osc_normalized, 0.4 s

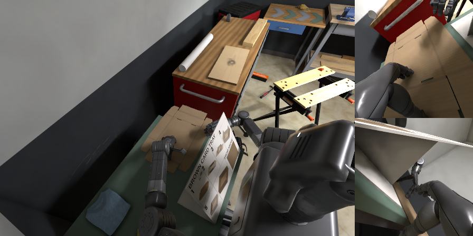R 275 -437 826, 67 41 -62, 22 68 70, 96, tips 15 -12 123, 21 106 124, 4 106 125, -13 107 122, -28 104 102. L 440 -234 820, 0 -1 -100, -24 97 -1, 96, tips 15 12 123, 21 -104 125, 4 -106 125, -12 -106 122, -28 -105 102. Base. Camera 167 184 1689, 31 -57 -76, -89 -46 -2

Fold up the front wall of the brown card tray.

[-0.005, 0.002, 0.003, 0.000, 0.000, 0.000, -1.00, 0.000, 0.000, 0.000, 0.000, 0.000, 0.000, 0.000, 0.000, 0.000, 0.000, 0.000, 0.000, 0.000, 0.000, 0.000, -0.008, -0.002, -0.069, 0.000, 0.000, 0.000, -1.00, 0.000, 0.000, 0.000, 0.000, 0.000, 0.000, 0.000, 0.000, 0.000, 0.000, 0.000, 0.000, 0.000, 0.000, 0.000, 0.000, 0.000, 0.000]
